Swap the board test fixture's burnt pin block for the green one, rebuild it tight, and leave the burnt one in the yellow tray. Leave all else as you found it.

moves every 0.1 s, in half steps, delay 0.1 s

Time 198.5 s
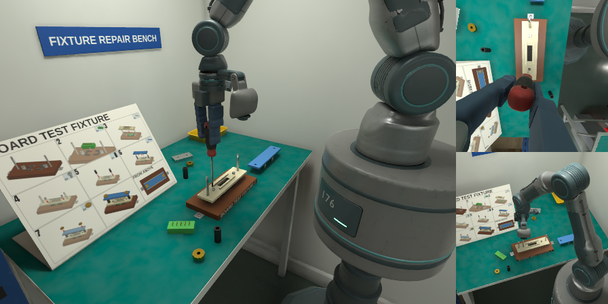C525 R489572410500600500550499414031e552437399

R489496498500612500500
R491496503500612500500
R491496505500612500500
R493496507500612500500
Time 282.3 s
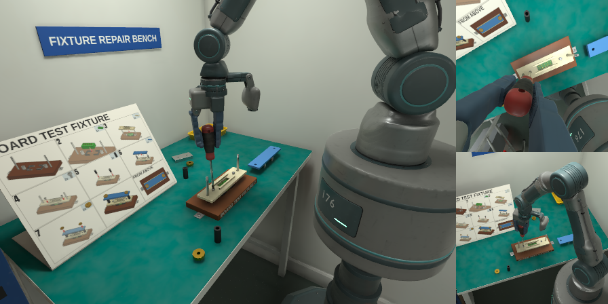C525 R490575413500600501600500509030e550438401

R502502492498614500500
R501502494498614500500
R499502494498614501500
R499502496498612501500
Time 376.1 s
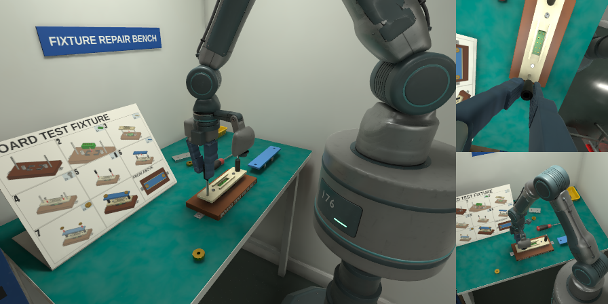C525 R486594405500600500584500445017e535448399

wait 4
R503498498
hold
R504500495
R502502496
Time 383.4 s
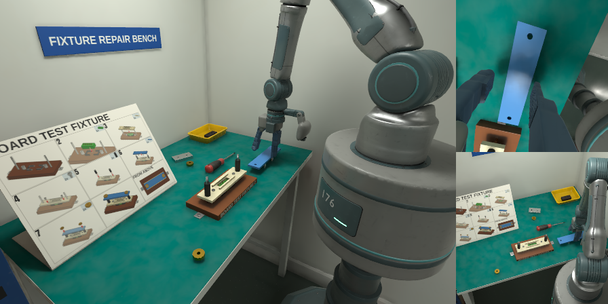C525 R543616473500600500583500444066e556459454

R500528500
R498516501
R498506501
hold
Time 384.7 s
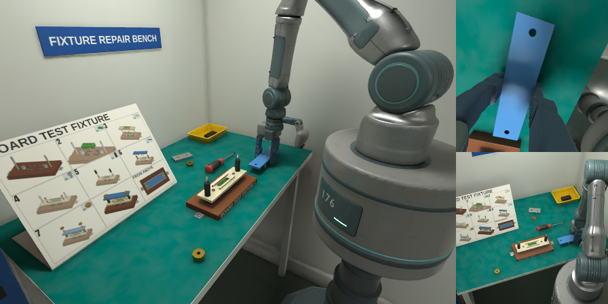C525 R542620473500600500583500444046e554462456

R485432478
R473424460
R460416445
R452410436
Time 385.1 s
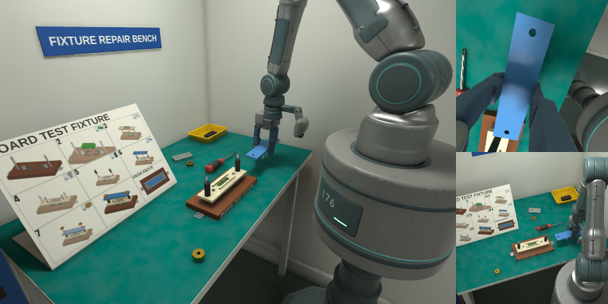C525 R537604466500600500583500444046e556450442

R448410431
R445412426
R440426420
R433446412
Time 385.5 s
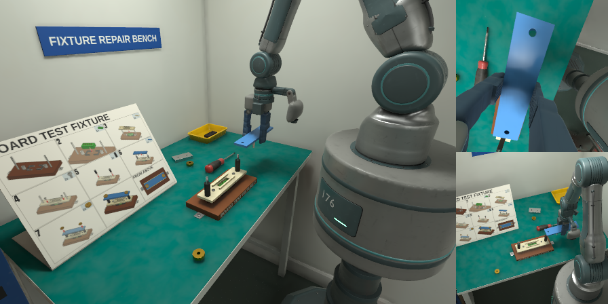C525 R525587451500600501583500444046e560438423

R429476406
R426502402
R426524402497498502500
R433538408
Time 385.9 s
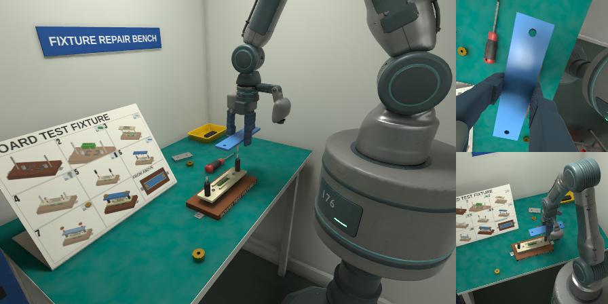C525 R510586432501600501583500445046e552439412

R448546429
R465550451
R483546475
R496536491
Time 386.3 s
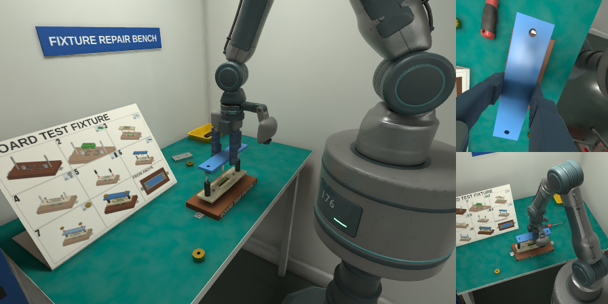C525 R502596421500600500584500445046e540446409

R502520499
hold
hold
hold
hold
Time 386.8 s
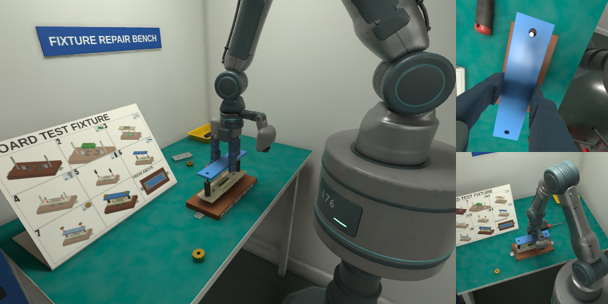C525 R501599421500600500584500445046e538447410

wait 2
R502496499
R499496498
R499498498
R501502497
R502504499
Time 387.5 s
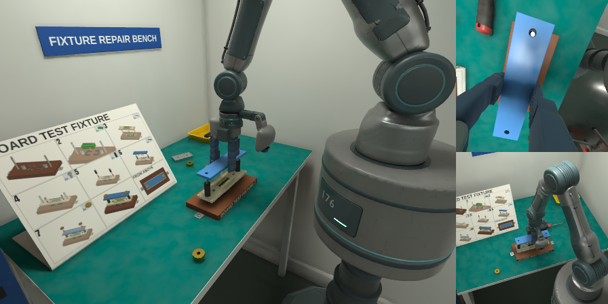C525 R501599421500600500584500445046e537448410

R502506499
R503506501
R502496499
hold
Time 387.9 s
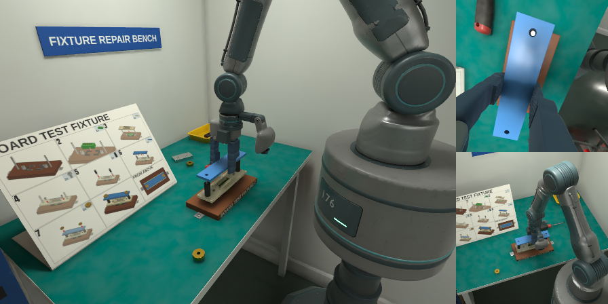C525 R501601421500600500584500445046e536449410

hold
R503496498
hold
hold
hold
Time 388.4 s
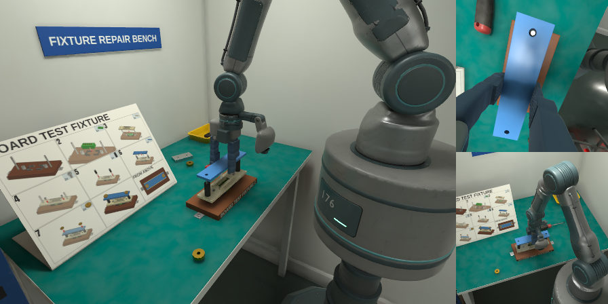C525 R501600421500600500584500445046e537448410

R504498499
R504500499
R503500498
R502500496
R501500497
R499500498
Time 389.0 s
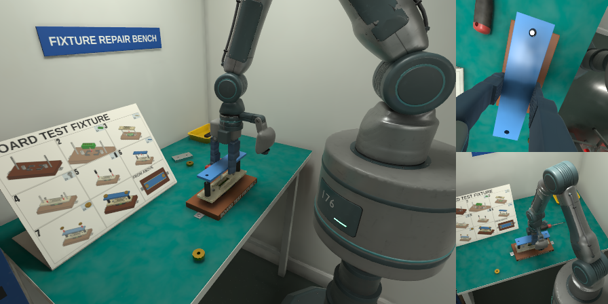C525 R501601421500600500584500445046e536449410

R500498500
R501498502
R503498501
R503498498
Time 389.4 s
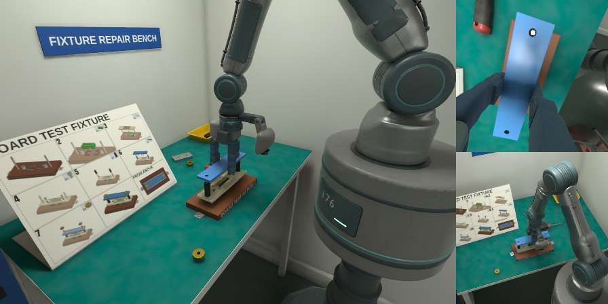C525 R501601421500600500584500445046e536449411

R503500498
hold
hold
hold
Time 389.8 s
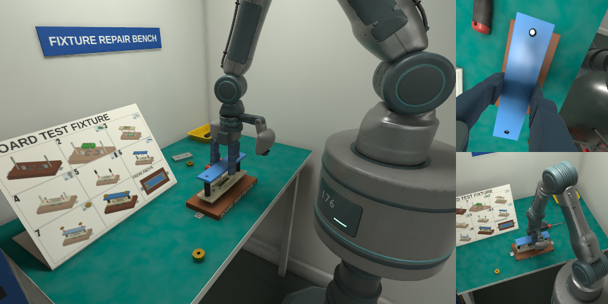C525 R501602421500600500584500445046e536449411

R502506499
R502514499
R502516499
R502512499500500500517
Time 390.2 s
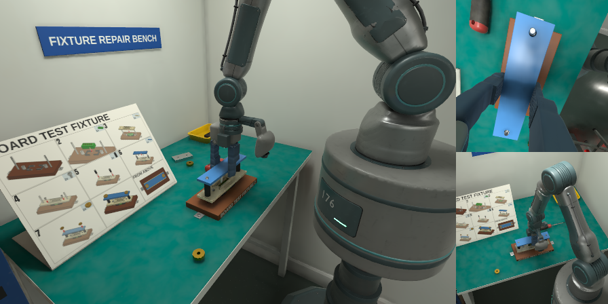C525 R501604421500600500584500445046e534451411

hold
R503500498
hold
R502498499
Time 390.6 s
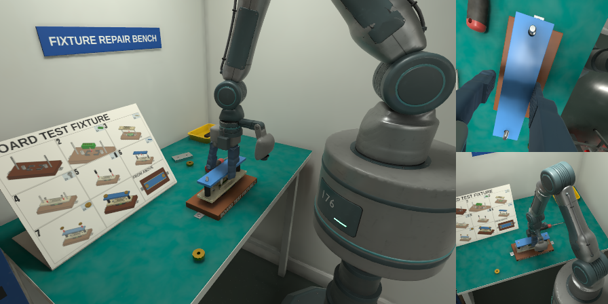C525 R501605421500600500583500445064e533452411

hold
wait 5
R505488497
R507474496
R506452494
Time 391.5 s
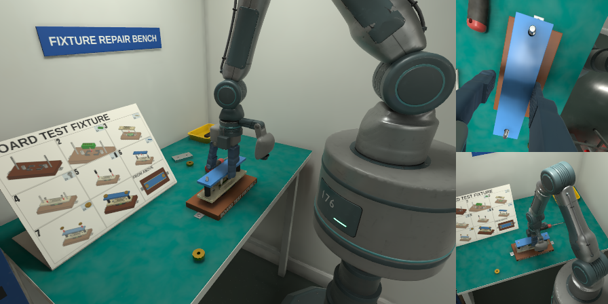C525 R501603421500600500583500445064e535450411

R501438487500500500480
R492446460
R483466425
R476490396
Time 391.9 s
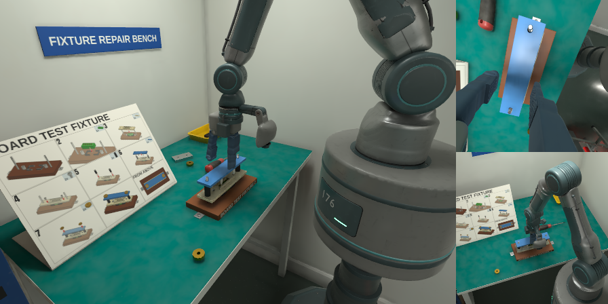C525 R500593413500600500583500445043e541444404

R472502382
R471508375497500499500
R470508373496500498500
R472510372495500496500
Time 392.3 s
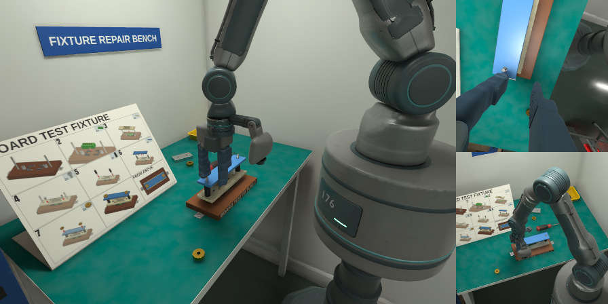C525 R493595388501600500583499445043e537446389

R471510375494500494500
R474508382493500493500
R478506395493500493500
R484504422
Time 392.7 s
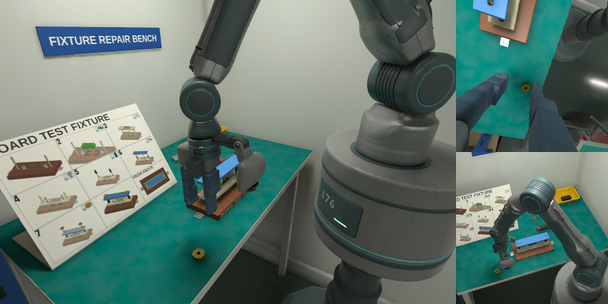C525 R487597364506600498583494445044e533451377

R489504447494500499500
R495502474494500499500
hold
hold
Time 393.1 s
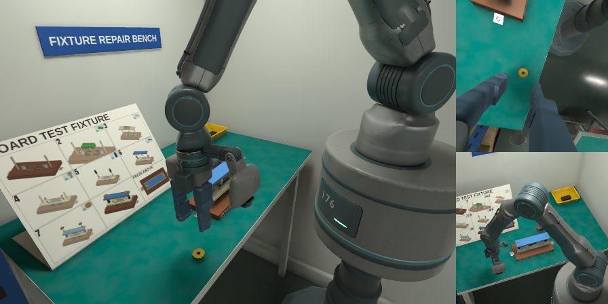C525 R486597357507600496583491445044e531453373

hold
hold
hold
R503516501
R503538501
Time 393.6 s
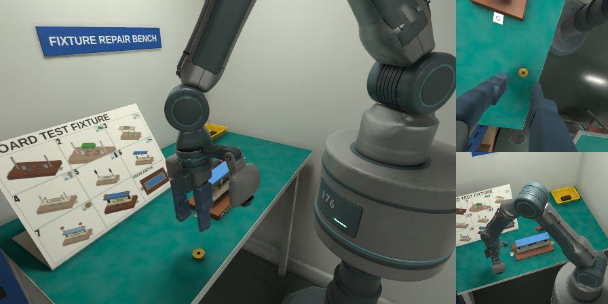C525 R486598357507600495583491445044e530454373

R503560501
R501570502
R501570502
R501562502
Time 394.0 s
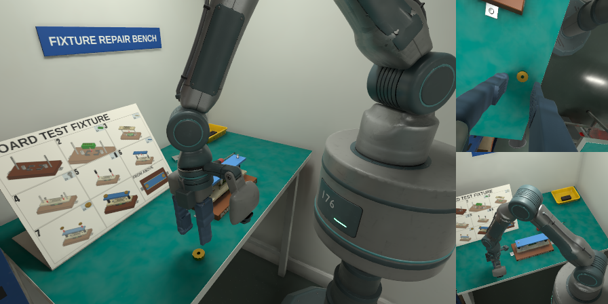C525 R486611357508600495583491445044e522463371

R501548502
R501536502
R501524502501500502500
R499514503
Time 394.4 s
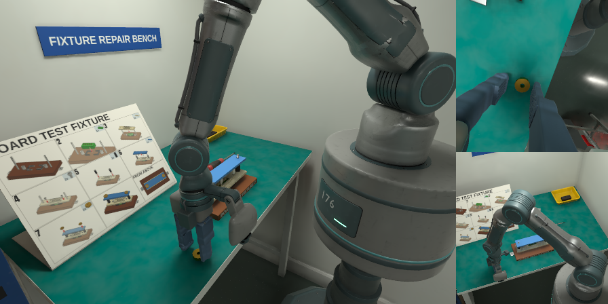C525 R486621357508600495583491445044e517469370

R498506501
R500500500
hold
hold
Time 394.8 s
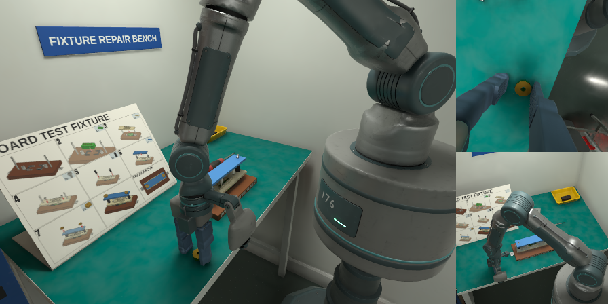C525 R485622357507600496583492445044e517470370

hold
R501502502
R501506502
R503508501
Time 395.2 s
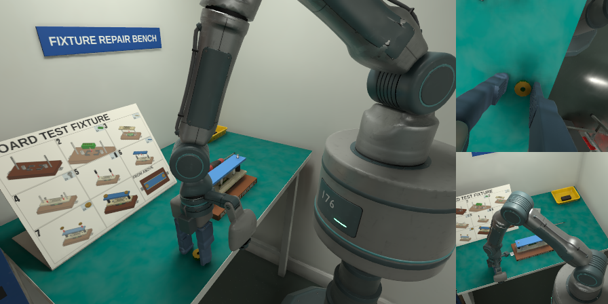C525 R485623358507600496583492445044e516471370

R502506499
R503498501
hold
hold
hold
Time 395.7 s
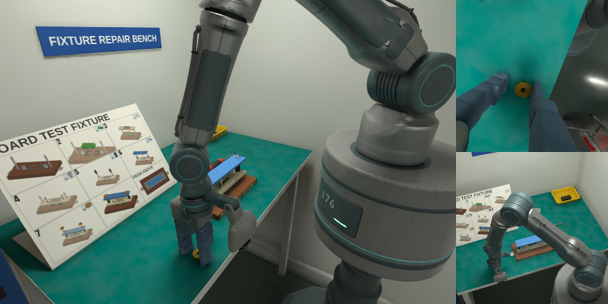C525 R485623358507600496583492445044e516471370

hold
hold
R502498499500500500482
hold
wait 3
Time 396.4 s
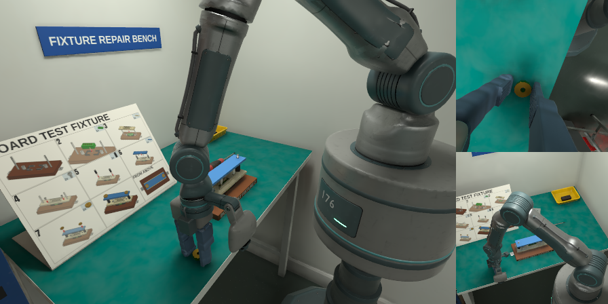C525 R485623357507600496583492445028e516471370

hold
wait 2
R503476501
R502452503500498500500
R501432509500492500500
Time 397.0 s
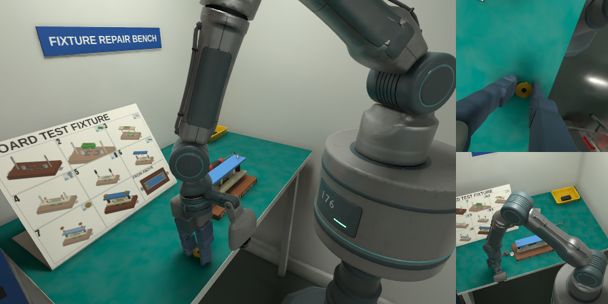C525 R485619358507600496584492446029e519468370

R504428517500484500500
R503438527500476500500
R503452537500466500500
R504464550501454497500
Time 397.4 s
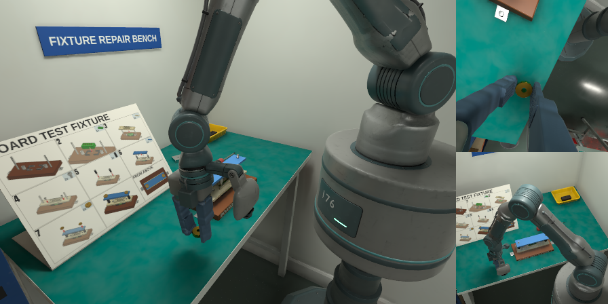C525 R485607363507600497592492461029e525458375

R503466562502444499500
R502464577500430500500
R505462591500418500500
R505462598502412500500
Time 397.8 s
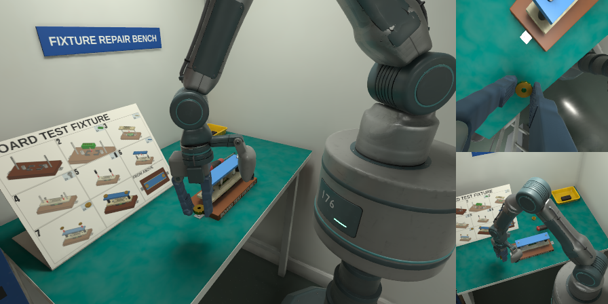C525 R486600378509600500599491509029e529453384

R506462601504410500500
R504462598504410501500
R503462593502414501500
R504468579502426501500
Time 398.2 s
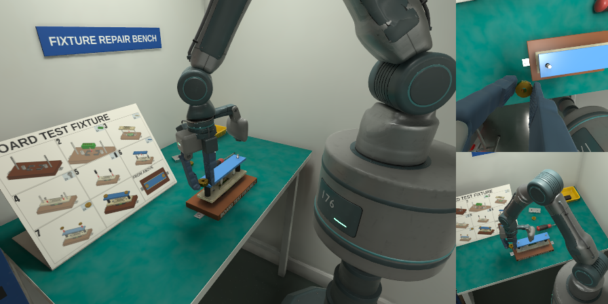C525 R487592399507600505574492567029e534448394

R502478564503442500500
R501496544503458500500
R502514530503470500500
R502526515501484502500
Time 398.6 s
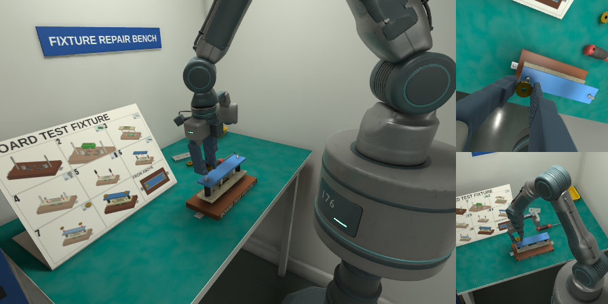C525 R487591409505600507548491587029e536447399

R503528505
R502518499
hold
hold
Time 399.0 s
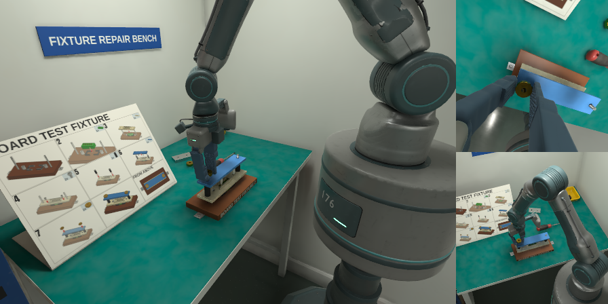C525 R486596410504600508546491589029e533450399

hold
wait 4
R502496499
R500498500
R500502500
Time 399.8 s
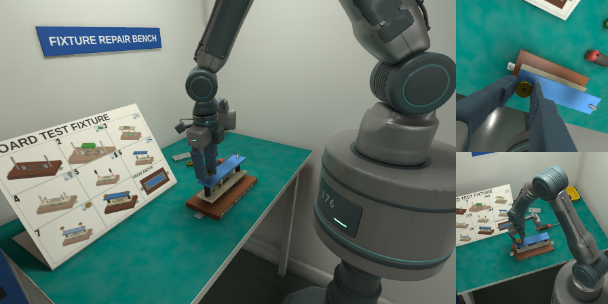C525 R486596410504600508546491588029e533450399

R502506499
R504506498
R504506498
R502504499
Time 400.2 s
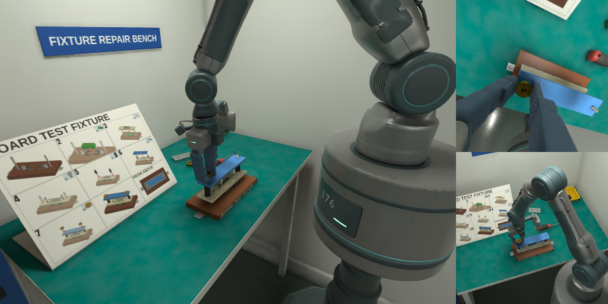C525 R486597410504600507546491588029e532451399

R502504499
R503506501
R502496499
hold
